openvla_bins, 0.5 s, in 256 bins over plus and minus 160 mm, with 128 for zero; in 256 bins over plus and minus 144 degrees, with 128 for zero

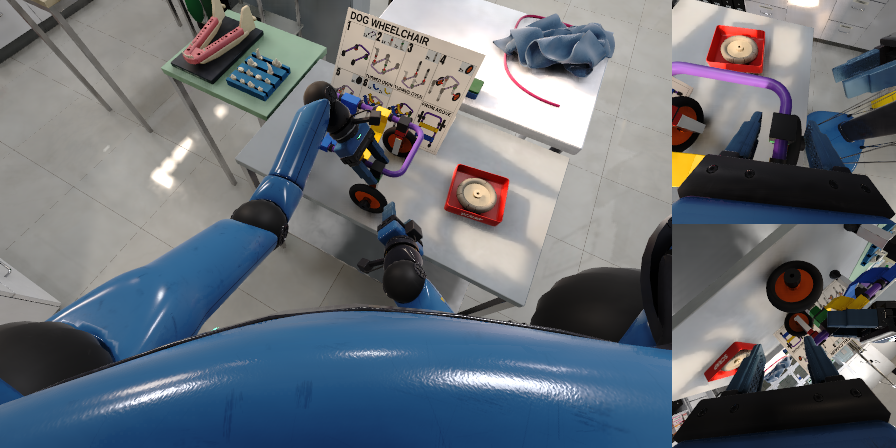R 150 -17 728, 13 -53 84, -71 -64 -30, 55. L 104 -139 778, 62 60 51, -48 80 -35, 60. Base. Camera 821, 0 -41 -91

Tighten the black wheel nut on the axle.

128 128 128 128 128 128 149 101 112 108 131 128 125 162 128 128 128
